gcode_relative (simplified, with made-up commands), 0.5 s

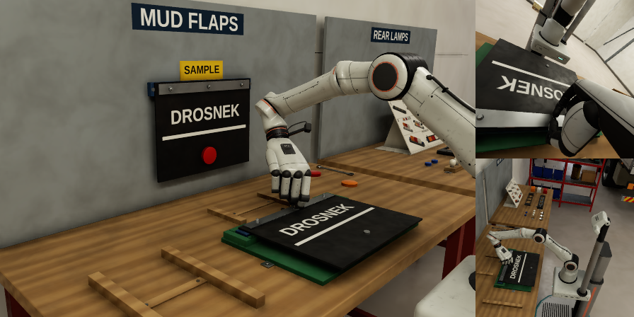R 621 -41 46, 1 0 -100, -88 47 -1, 0, tips 25 51 155, 26 79 158, 9 64 89, -14 61 80, -32 59 72. Base. Camera -70 893 460, 68 -70 -23, -72 -70 1

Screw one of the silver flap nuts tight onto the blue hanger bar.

G91 G1 X-1.7 Y-1.3 Z-0.2 A-0.7 B0.0 C53.3 S4.2
M100 (thumb) 0.9 -2.0 -0.1
M100 (index) -0.1 3.9 0.2
